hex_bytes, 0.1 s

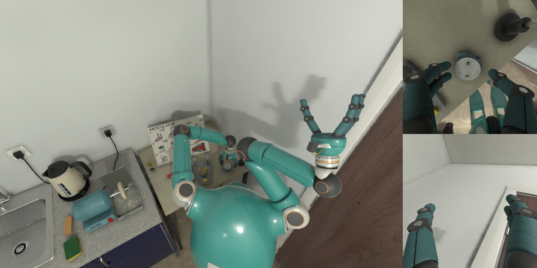R 330 363 456, -1 -77 64, 48 -56 -67, 126, tips 0 -75 146, 12 74 147, -12 74 147. L 122 1142 813, 0 100 0, 91 0 -41, 68, tips 0 43 145, 12 -42 146, -12 -42 147. Base. Camera 2045, -4 72 70, 100 5 0

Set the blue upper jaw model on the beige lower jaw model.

8008008008008008000008008008008008008008008008007FF7FF84380080180D74D800800800800800800800800800800800800
